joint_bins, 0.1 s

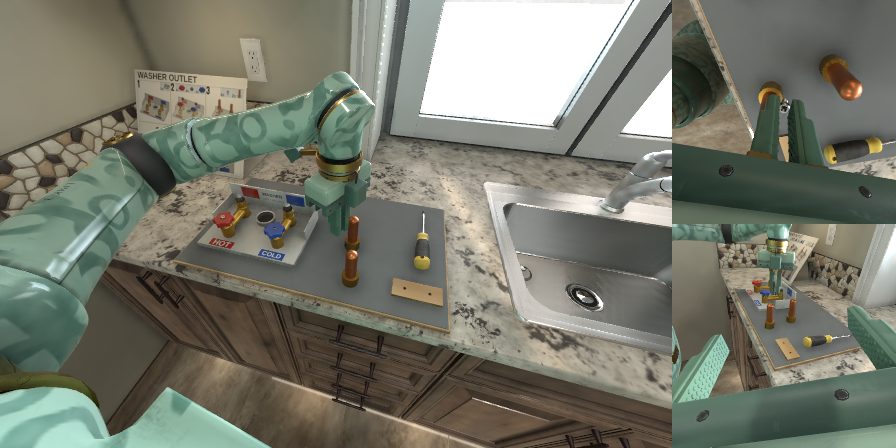R joints 3 40 40 125 -83 100 -91, 340 -293 266, 30 95 -7, 91 -27 31, 110. L joints 89 37 -73 107 -139 129 92, 456 153 140, 1 -1 -100, 94 -35 1, 10. Torso joints 344. Base. Camera 140 31 471, 67 27 -69, 38 -93 0

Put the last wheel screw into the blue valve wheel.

128 128 128 128 128 128 128 255 124 138 133 130 124 132 150 0 128 128 128 128
